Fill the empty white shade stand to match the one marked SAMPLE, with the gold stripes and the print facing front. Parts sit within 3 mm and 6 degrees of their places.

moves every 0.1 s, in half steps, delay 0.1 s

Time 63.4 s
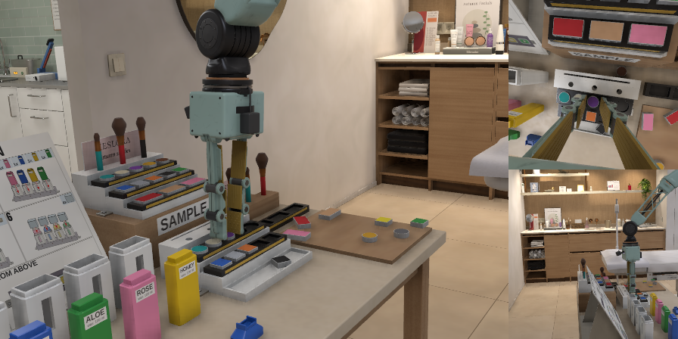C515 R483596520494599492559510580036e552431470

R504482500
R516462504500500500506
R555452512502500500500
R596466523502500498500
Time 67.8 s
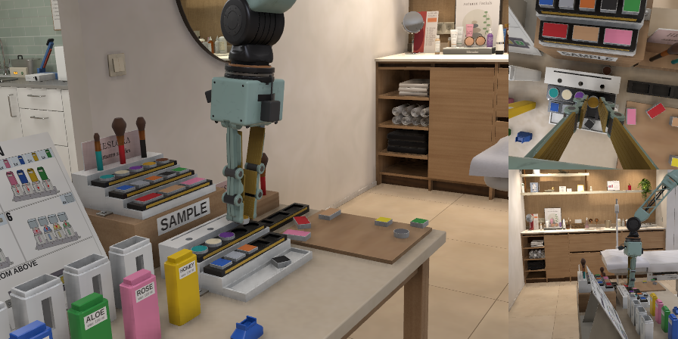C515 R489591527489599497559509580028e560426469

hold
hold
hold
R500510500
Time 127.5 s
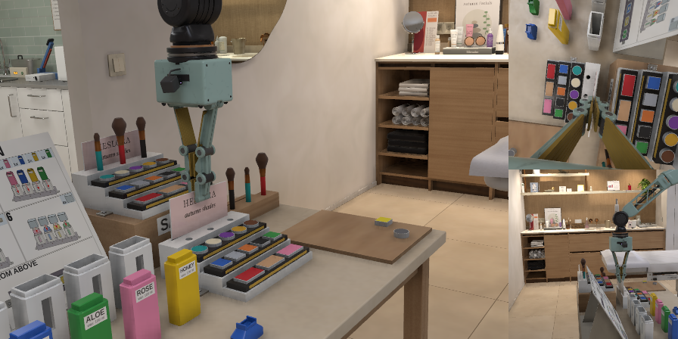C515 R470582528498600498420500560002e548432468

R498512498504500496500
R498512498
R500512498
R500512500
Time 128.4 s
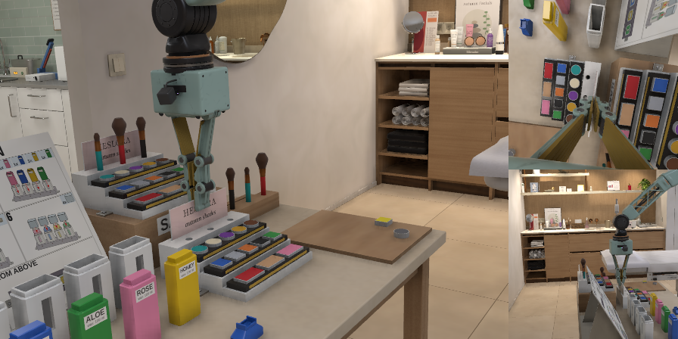C515 R470586528500600500420500560002e545433467

hold
hold
hold
hold
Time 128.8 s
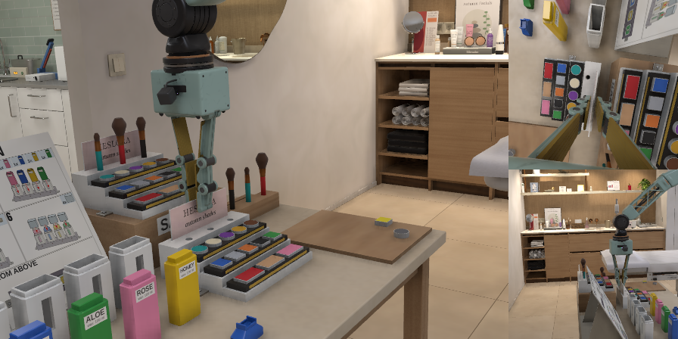C515 R470586528500600500420500560014e545433467

R500496500
R500484500
R502466502500502500500
R505444507502506502500
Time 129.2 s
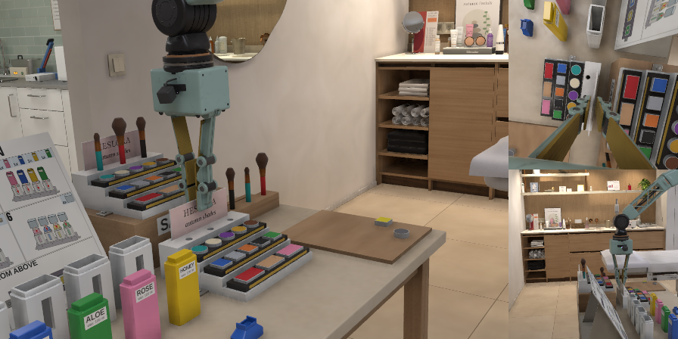C515 R470585528500600500420500560014e546433467

R518430520501514506514
R539422545503528510500
R560430570502542516500
R573444583502550520500
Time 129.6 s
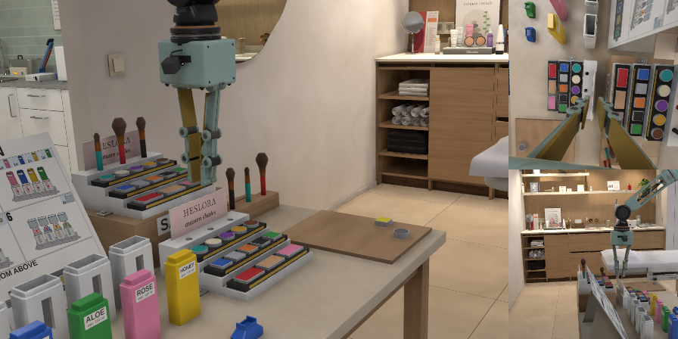C515 R473572532496600502426496568027e554426465

R576456588501552522500
R575468585501552522500
R573472583499554524500
R573478583497554524500
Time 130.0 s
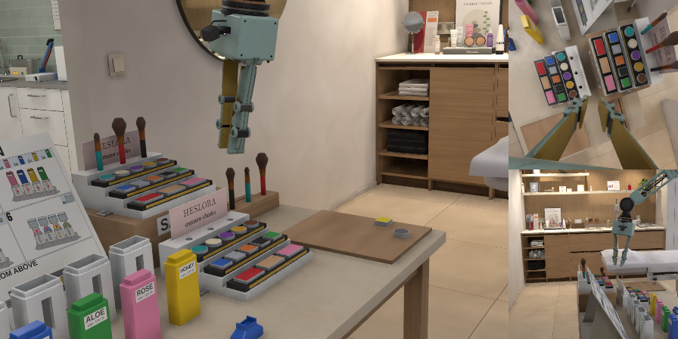C515 R488562550482598506457486589028e571419467

R573482585495552524500
R575486585495552526500
R576490588493550525500
R580494590491550525500
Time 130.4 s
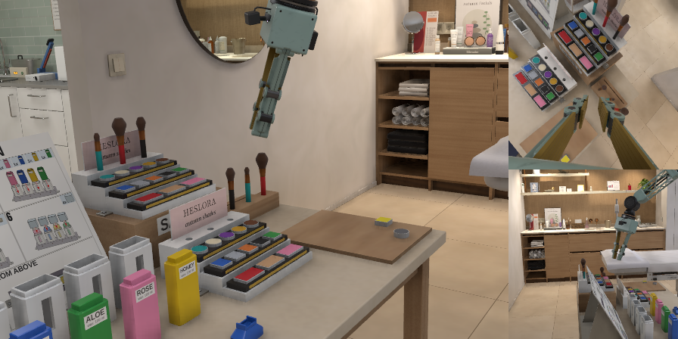C515 R503558567468594512496486599028e584417472

R578506594489546525500
R574526593489540523500
R550552586494532519500
R505582563
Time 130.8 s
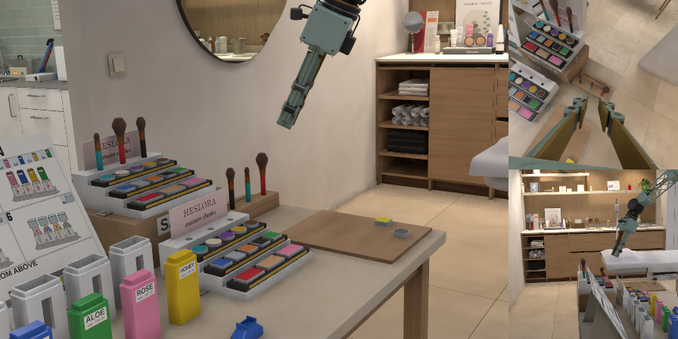C515 R519559586457589516529497596028e594419482

R466602536502506502500
R443612523
R445604520
R452582514
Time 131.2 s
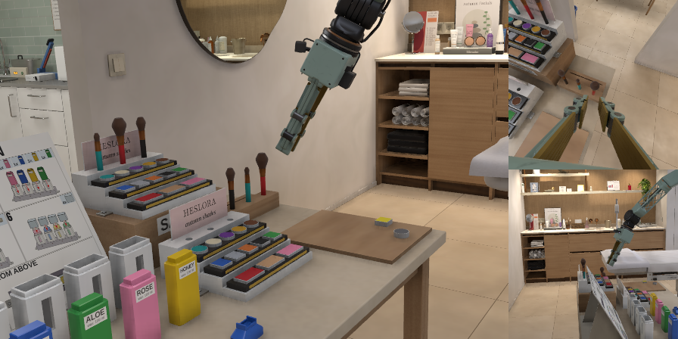C515 R516578596454587517536501593028e590430496

R465556510
R482528502
R492512501
R496502498
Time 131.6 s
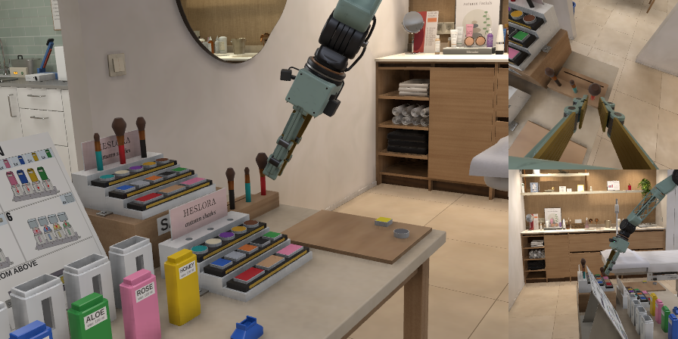C515 R509591599454587518537500593028e583438503

hold
hold
hold
R487520505
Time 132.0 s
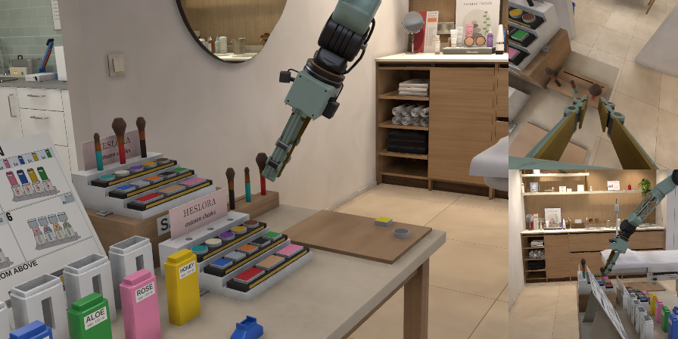C515 R508591598454587518537500593028e583438503

R475540509
R475544509500500502500
R485526504500500502472
hold
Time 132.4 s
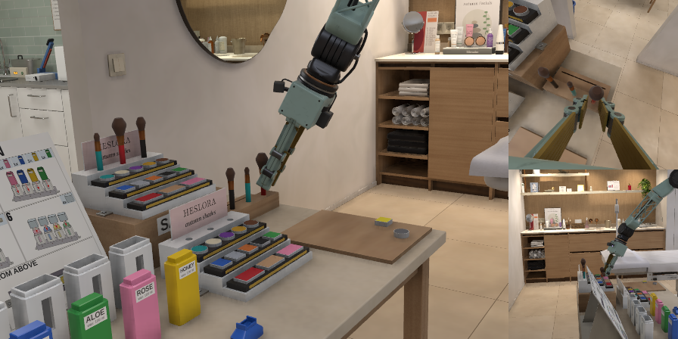C515 R505597599454587518536500593028e580443506

R498504502
R500500502502500500500
hold
R500500500
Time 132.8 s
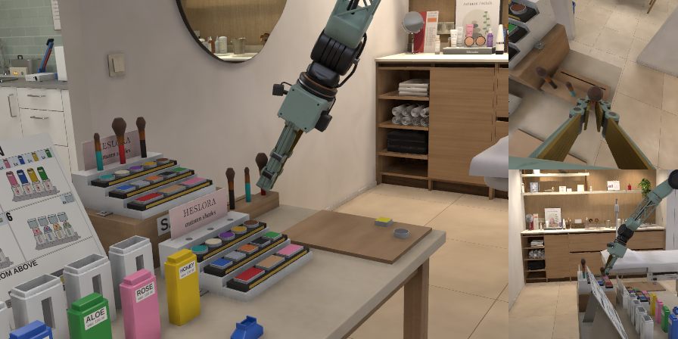C515 R504598600454587518536500593011e579443507

R502496500
R500478500
R500450500
R500410498
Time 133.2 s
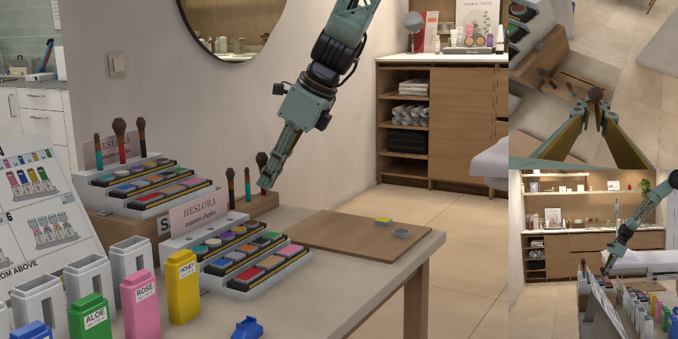C515 R504597600453587518536500593011e580442506

R499382494
R492376469
R480388443
R468410414
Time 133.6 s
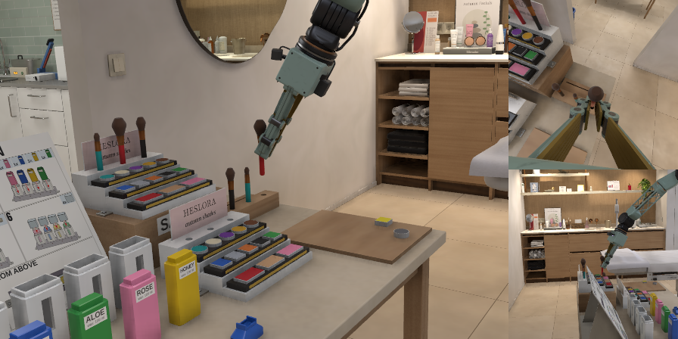C515 R504575598454587519537500593010e584432496

R462428393
R457448382
R456460376
R454474374
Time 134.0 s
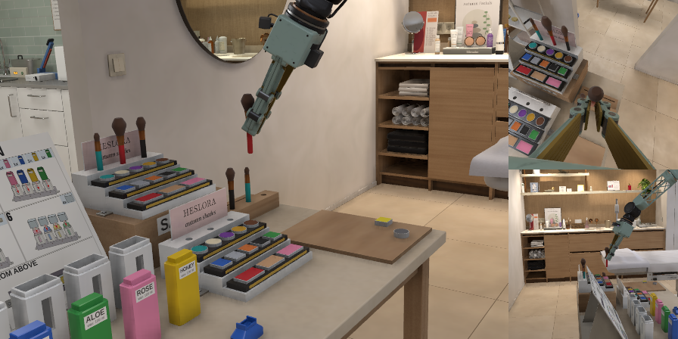C515 R497560578454586520537498593010e585419477

R455484372
R455494370
R455504370
R457520372
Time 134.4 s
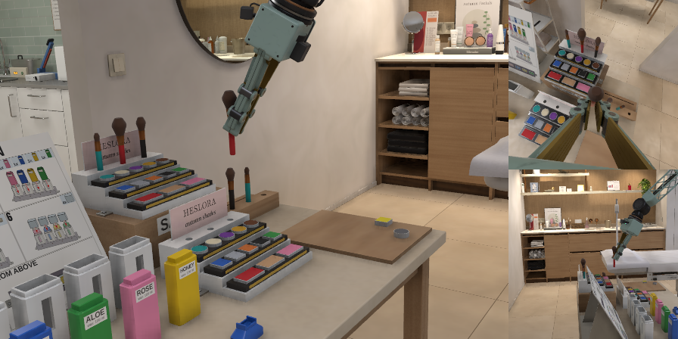C515 R488556552454586520537498593010e584411460

R458540380
R465570401
R474594427
R486594462
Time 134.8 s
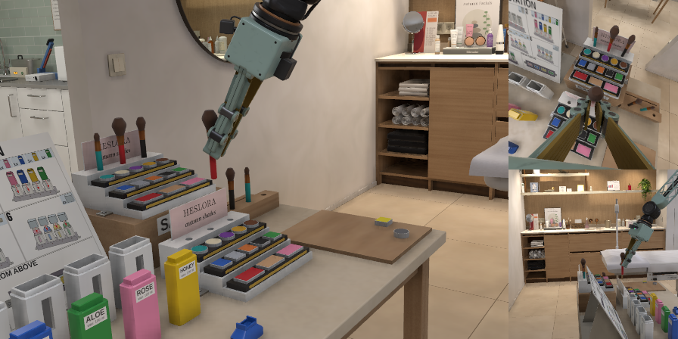C515 R480563528454587520537498593010e579409450

R495578487
R502552500
R502534502
hold
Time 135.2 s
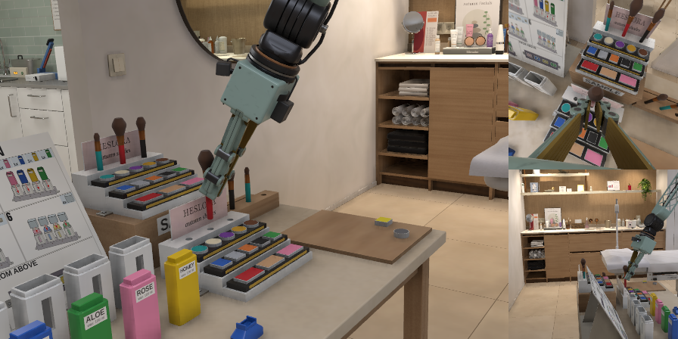C515 R478579523454587518536500593010e571414456

R502506498
R502502498
hold
hold
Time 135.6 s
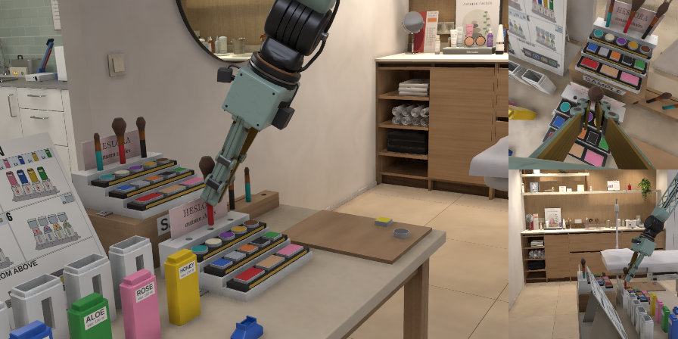C515 R478581523454587518536500593010e570415457

R498504500
R498510502500502500500
R498512502
R500512500
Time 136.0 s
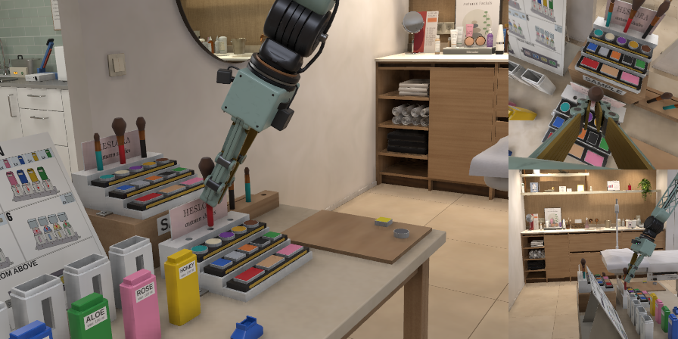C515 R478582523454587518537500593010e570415457

R500510500
R500512500
R500512500
R500512500
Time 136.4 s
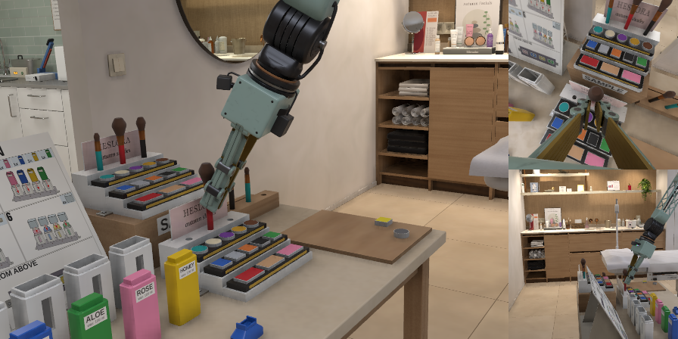C515 R478585523454587519537500593010e568417459

R500512500
R500512500
R500512500
R500512500
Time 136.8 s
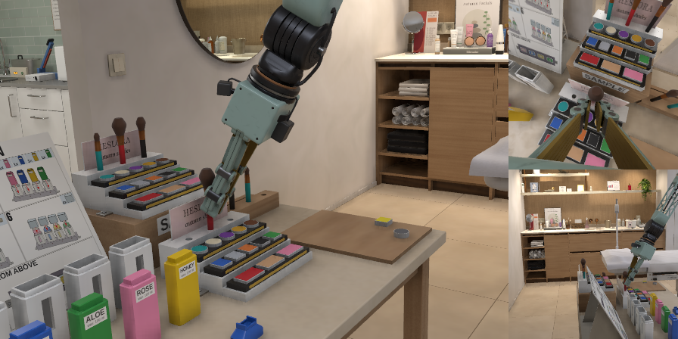C515 R478587523454587519537500593010e567418460

R500512500
R500512500
R500512500
R500512500
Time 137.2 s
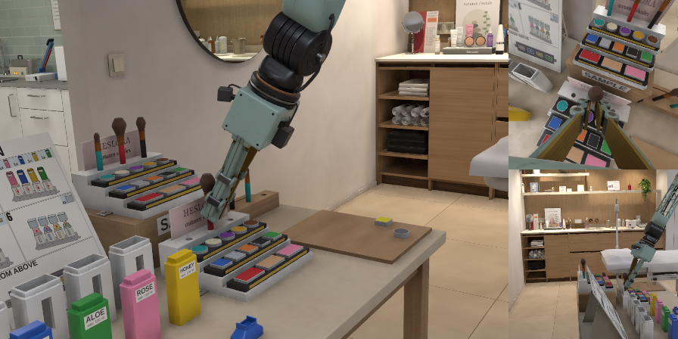C515 R478590523454587519537500593010e565419461

R500510500
R500510500
hold
hold
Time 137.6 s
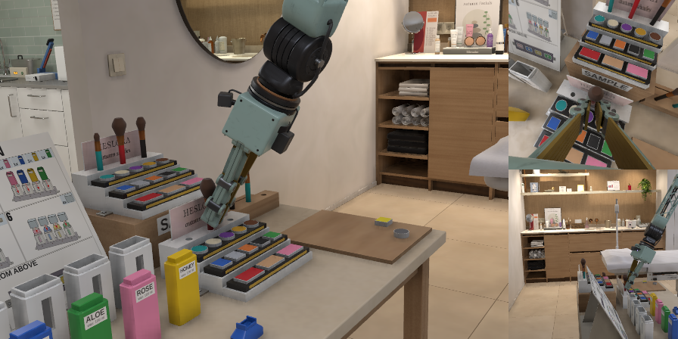C515 R478592523454587519537500593010e564420462

hold
R500502500500500500513
hold
hold
